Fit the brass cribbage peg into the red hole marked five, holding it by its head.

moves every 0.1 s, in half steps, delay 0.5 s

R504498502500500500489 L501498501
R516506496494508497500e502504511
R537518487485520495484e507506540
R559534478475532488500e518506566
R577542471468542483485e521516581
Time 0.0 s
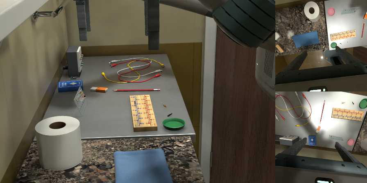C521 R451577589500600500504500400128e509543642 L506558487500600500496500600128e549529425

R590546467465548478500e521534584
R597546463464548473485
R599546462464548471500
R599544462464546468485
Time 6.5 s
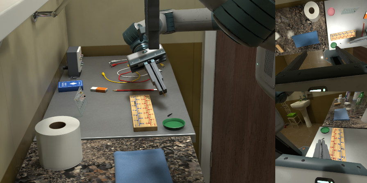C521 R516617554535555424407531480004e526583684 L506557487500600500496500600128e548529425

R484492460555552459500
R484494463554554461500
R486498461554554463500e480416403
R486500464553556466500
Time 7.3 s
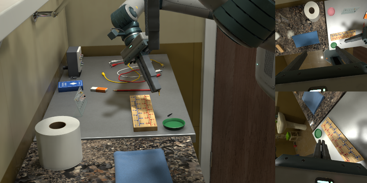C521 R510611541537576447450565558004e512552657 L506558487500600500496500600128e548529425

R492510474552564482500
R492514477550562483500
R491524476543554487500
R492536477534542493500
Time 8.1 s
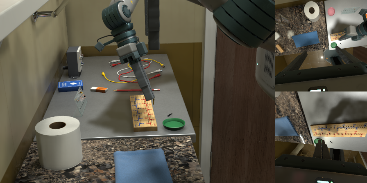C521 R506614529536590475528516595004e512528622 L506558487500600500496500600128e548529425

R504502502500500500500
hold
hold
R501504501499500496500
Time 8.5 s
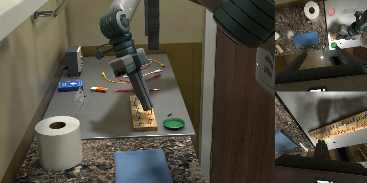C521 R504620526535592482546500589004e512527611 L506558487500600500496500600128e548529425

R503508500
R504512502499500496500
R504510502
R503510503
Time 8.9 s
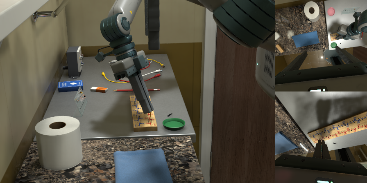C521 R504622526534592482546500589004e512528611 L506558487500600500496500600128e548529425

R501508501
R501506501
hold
hold
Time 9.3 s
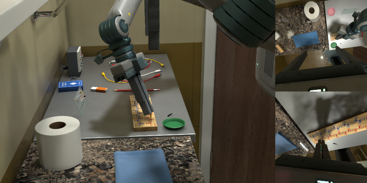C521 R504623525537591482546499589004e511530611 L506558487500600500496500600128e548529425

hold
R501504501
R501506501
R501510501
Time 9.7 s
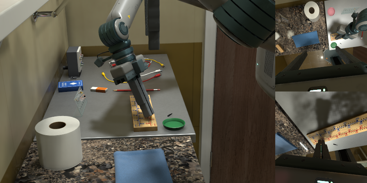C521 R504625525537591482546499589004e510531611 L506558487500600500496500600128e548529425

R501510501
hold
hold
R501502501
R501498501
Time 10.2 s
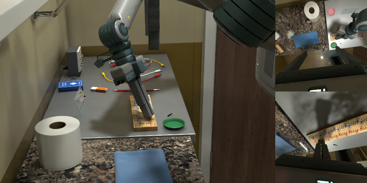C521 R504625525537591482546499589004e510532611 L506558487500600500496500600128e548529425

R501496501
R501494501
hold
R503494503
hold
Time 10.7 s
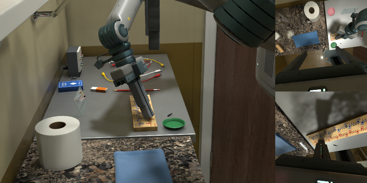C521 R504626525537591482546499589004e510532611 L506558487500600500496500600128e548529425

hold
hold
hold
hold
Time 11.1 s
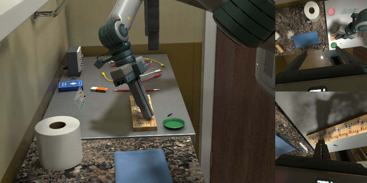C521 R504626525537591482546499589004e510532611 L506558487500600500496500600128e548529425

R501496504
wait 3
R501500501
R501504501500500500514
hold
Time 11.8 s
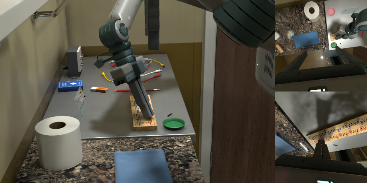C521 R504626525537591482546499589004e510531611 L506558487500600500496500600128e548529425

hold
hold
R503496503500500500504
R503484503
R503468503500500500518
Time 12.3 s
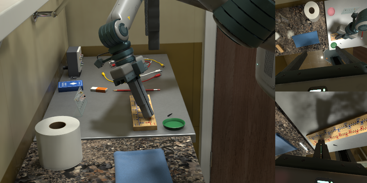C521 R504626526537591482546499589009e510532611 L506558487500600500496500600128e548529425

R497442506
R493422507500500500520
R487404509e518458508
R487400509500500500510e520458503
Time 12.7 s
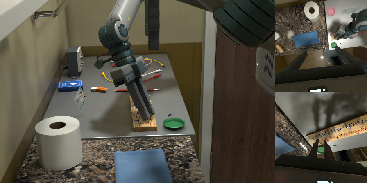C521 R504626526537591482546499589022e510532611 L506558487500600500496500600128e548529425

R488410508e518464502
R493428507
R497456506
hold
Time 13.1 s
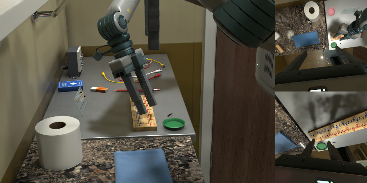C521 R504618526537591482546499589060e512528612 L506558487500600500496500600128e548529425

hold
R501498501
hold
hold
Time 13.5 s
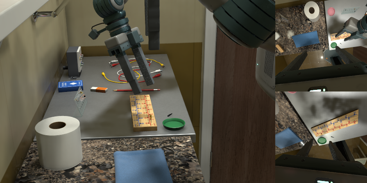C521 R501602527537591482546499589070e515520613 L506558487500600500496500600128e548529425

hold
hold
hold
hold
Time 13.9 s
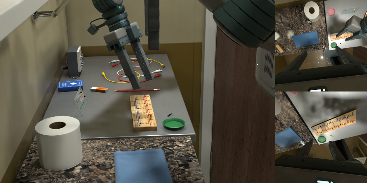C521 R501600528537591482546499589070e516519613 L506558487500600500496500600128e548529425

hold
hold
hold
hold
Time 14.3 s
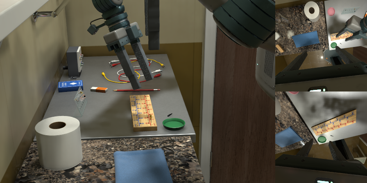C521 R501600527537591482546499589070e516519613 L506558487500600500496500600128e548529425

hold
hold
hold
hold
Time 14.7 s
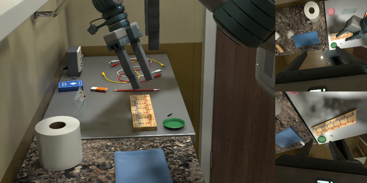C521 R501600527537591482546499589070e516519613 L506558487500600500496500600128e548529425

done
